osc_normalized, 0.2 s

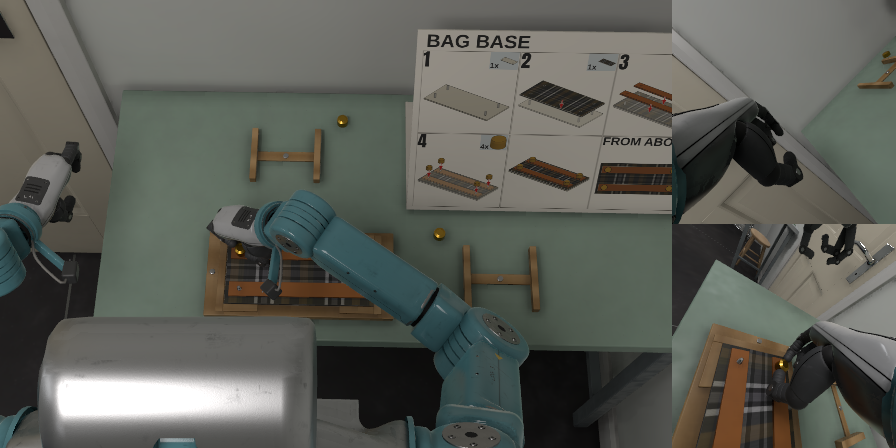R 446 37 22, 0 0 -100, 49 87 0, 9, tips 20 31 106, 18 64 108, 7 45 69. L 504 274 119, 41 -7 -91, -89 16 -42, 19, tips 17 -23 106, 17 -70 108, 6 -43 74. Base. Camera -52 -124 1310, 39 2 -92, 3 -100 -1

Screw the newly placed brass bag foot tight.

[0.000, 0.000, 0.000, 0.000, 0.000, 0.000, 0.81, -0.054, 0.005, 0.001, 0.051, -0.006, 0.001, 0.000, 0.000, 0.000, 0.000, 0.000, 0.000, 0.000, 0.000, 0.000, 0.61, 0.000, 0.000, 0.000, 0.000, 0.000, 0.000, 0.000, 0.000, 0.000, 0.000, 0.000, 0.000]
